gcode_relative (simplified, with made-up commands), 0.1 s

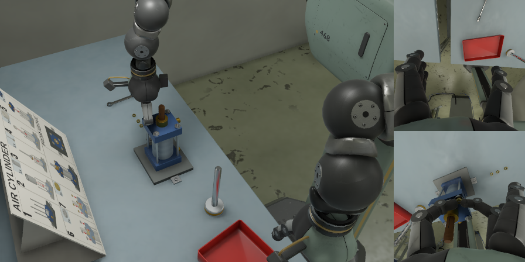R 549 -195 157, 0 0 -100, -29 -96 0, 4, tips 0 -12 129, 23 93 137, 0 10 131, -23 89 140. L 536 401 341, 0 0 -100, 0 -100 0, 126, tips 0 76 145, 23 -74 147, 0 -74 147, -23 -74 147. Base. Camera 866 606 996, -35 -60 -72, -88 47 4

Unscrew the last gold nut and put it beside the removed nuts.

T1 G91 G1 X0.0 Y0.0 Z0.0 A0.2 B-0.1 C5.6 S0.0
T1 M100 (index) 0.0 -1.7 1.1
T1 M100 (middle) 0.0 -1.0 -0.5
